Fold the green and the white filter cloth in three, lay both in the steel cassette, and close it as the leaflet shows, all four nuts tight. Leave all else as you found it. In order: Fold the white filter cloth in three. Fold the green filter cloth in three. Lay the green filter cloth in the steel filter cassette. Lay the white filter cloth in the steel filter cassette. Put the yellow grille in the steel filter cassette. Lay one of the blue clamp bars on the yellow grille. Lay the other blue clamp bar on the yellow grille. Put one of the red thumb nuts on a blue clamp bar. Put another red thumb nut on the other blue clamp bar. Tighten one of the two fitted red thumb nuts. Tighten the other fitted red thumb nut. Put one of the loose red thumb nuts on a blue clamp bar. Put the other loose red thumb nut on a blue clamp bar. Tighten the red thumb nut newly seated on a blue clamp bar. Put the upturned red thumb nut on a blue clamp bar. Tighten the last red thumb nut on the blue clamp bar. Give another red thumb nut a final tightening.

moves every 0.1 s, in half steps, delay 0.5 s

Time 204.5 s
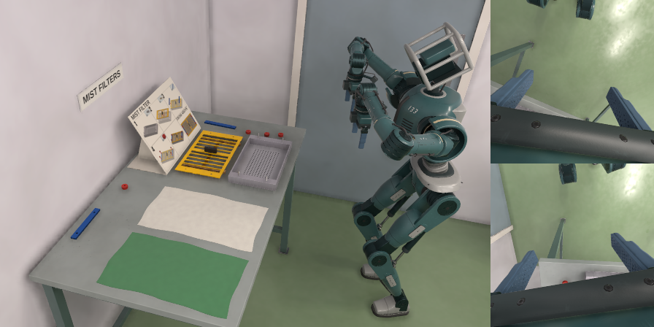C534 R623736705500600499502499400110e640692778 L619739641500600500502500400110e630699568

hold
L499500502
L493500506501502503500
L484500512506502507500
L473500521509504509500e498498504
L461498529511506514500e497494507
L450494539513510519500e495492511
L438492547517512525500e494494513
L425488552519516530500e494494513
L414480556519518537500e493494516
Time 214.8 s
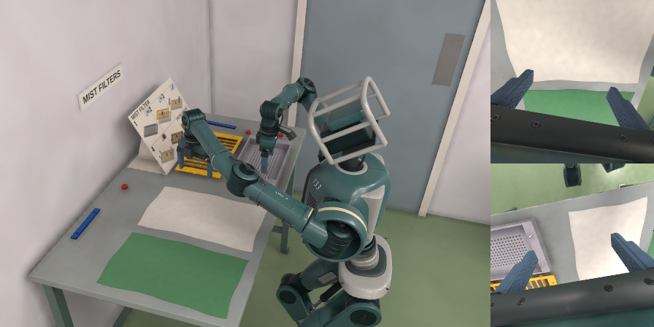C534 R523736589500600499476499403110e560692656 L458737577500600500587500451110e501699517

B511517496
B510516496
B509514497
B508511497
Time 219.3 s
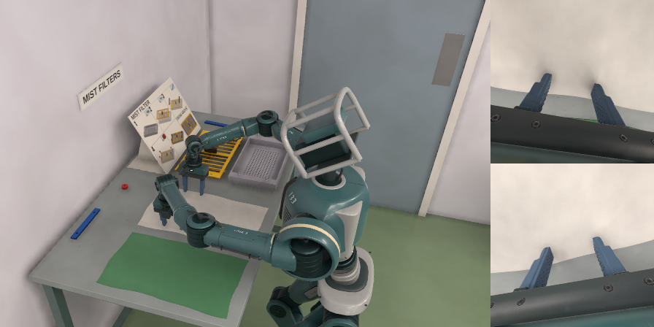C534 R452789609496599489405500530061e526718633 L438790563504599511595500470060e472727491

R499512502
R502512501500500500500
R502512501
hold
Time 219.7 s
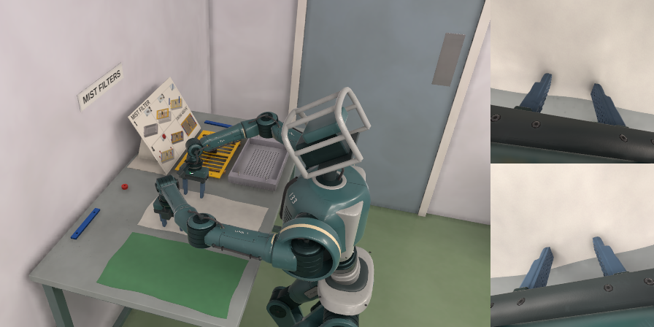C534 R452792609496599489405500530061e525719633 L438790563503599511595500470060e472727491

hold
hold
hold
R502512501500500500492 L501512498500498500491
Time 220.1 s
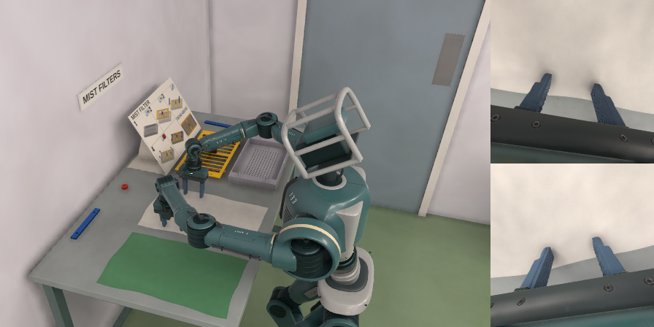C534 R452792609496599489404500530059e525719632 L438790563503599511595500470060e472727491

R502512501500500500490 L503512499500498500490
R502512501500500500490 L503512499500500500490
R502512501500500500490 L501512498498500499490
R504512502500500500492 L501512498498500499490
R504512502500500500490 L501512498500500500490
hold
R502512501500500500490 L501512498501500498490
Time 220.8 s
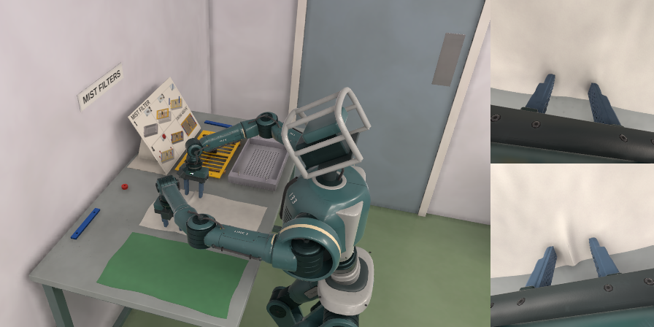C534 R452792609496599489404500530050e525719632 L438790563503599512596501471050e471727491

R504512502 L503512499
R504512502500500500490 L503512499498500499490
R504512500 L503512499
R503512499499500497495 L503512499500500500495
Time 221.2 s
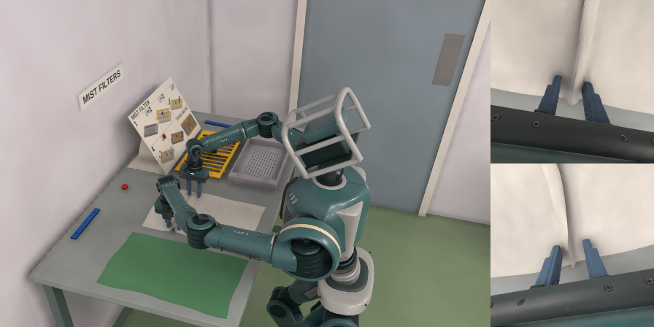C534 R453792608496599489404500529030e525719633 L439790563503599511595501470031e471727490

R504512500499500497500 L503512497
L503512497498500499497
R504512500
L501512498498500499505
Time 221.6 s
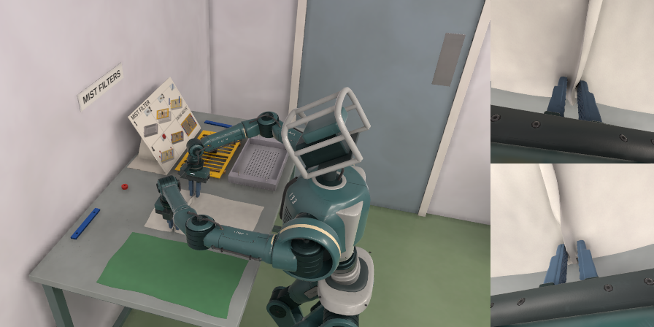C534 R453792608496599489404499529012e526719633 L439790563503599512595500470013e471727490

R506512501 L503512497
R507512499 L503512497501500498495
L503512497
R506512501
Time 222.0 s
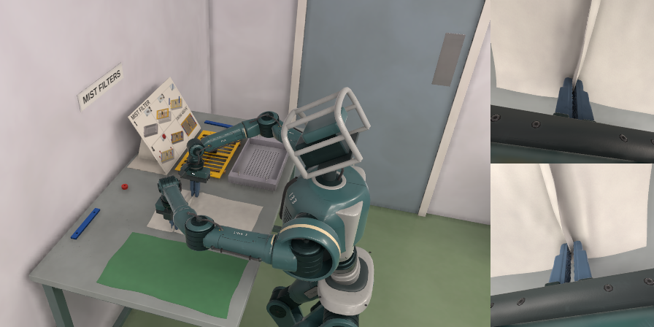C534 R453792608496599489404499529007e526719634 L440790562503599512595501470003e471727489

hold
hold
hold
R507484499 L505488498
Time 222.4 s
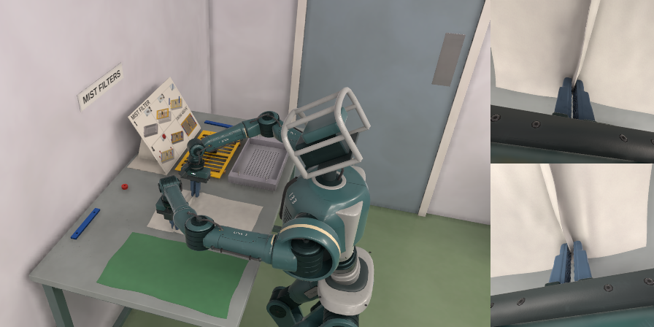C534 R454792608496599489404499529007e527719634 L440790562503599512595501470003e471727488

R510456498 L508462497
R516426494500500500495 L514434498
R527416488 L527422492
R545422483 L545426487
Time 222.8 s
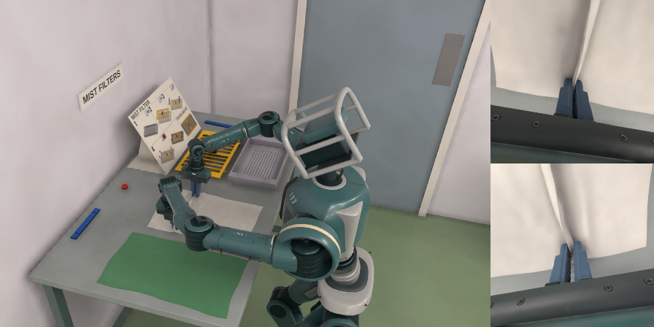C534 R454792608496599489404499529007e527719634 L440790562503599512595501470003e470727488

R560436478 L559438480
R574450476 L574450476
R581462475e558480528 L582462473
R586478473e559486526 L587476471
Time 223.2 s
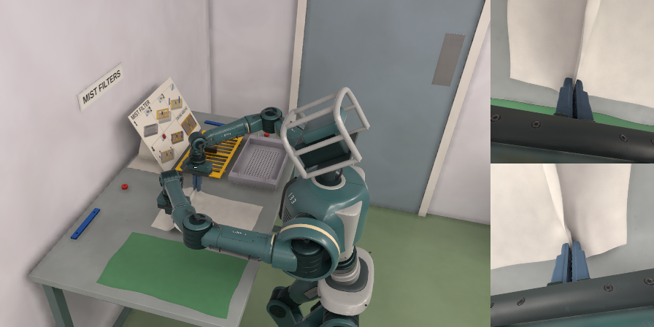C534 R457781607496599489404500529003e529715635 L443781562503599512595500470003e470723486

R588492469e556492522 L587490471
R588506469 L587506471
R587518471 L586518473
R582536473 L584532474
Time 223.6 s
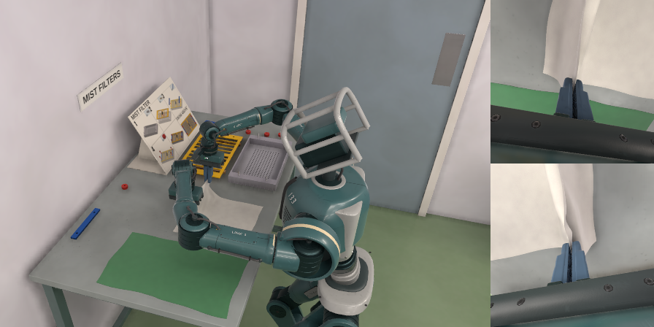C534 R470768603496599489404499529003e538709641 L456768557503599512595501470003e468715478

R577550475 L577546475
R564564478 L564562478
R553572484 L555572480
R538572488 L539572487
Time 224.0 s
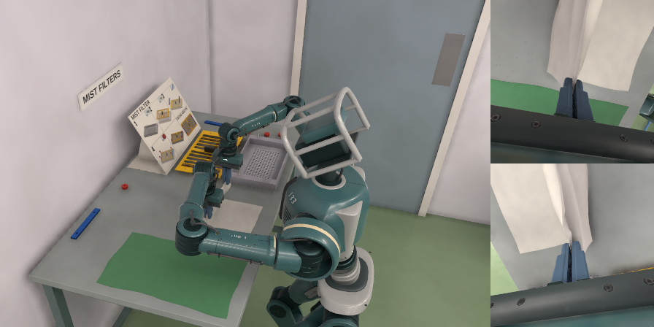C534 R488767597496599489404499529003e551707646 L474767551503599512595501470003e467713470

R526564492e502516501 L526564492
R512540497 L515540496
hold
hold
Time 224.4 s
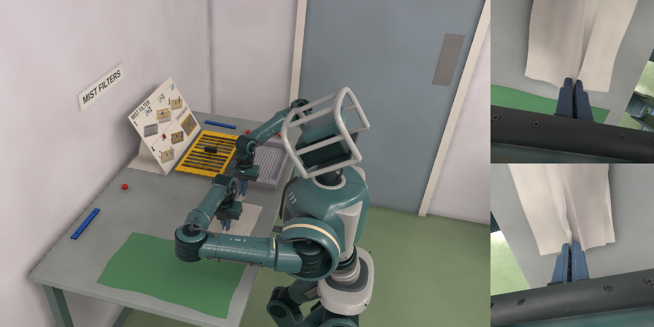C534 R503778592497599489404500529003e559712649 L489777546503599512595500470003e467716468

hold
hold
R500500500500500500537 L498500499500500500537
hold
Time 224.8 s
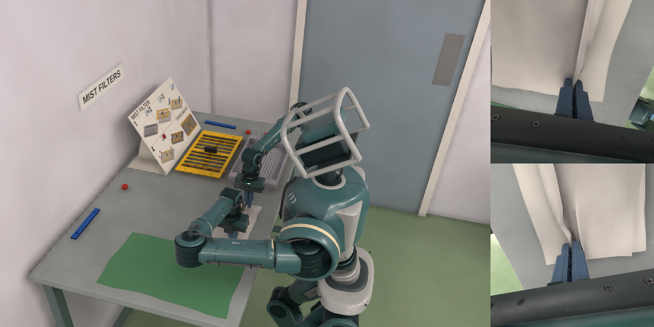C534 R508788590497599489404500529003e561716650 L494788545503599512595500470003e466723468

hold
hold
hold
hold
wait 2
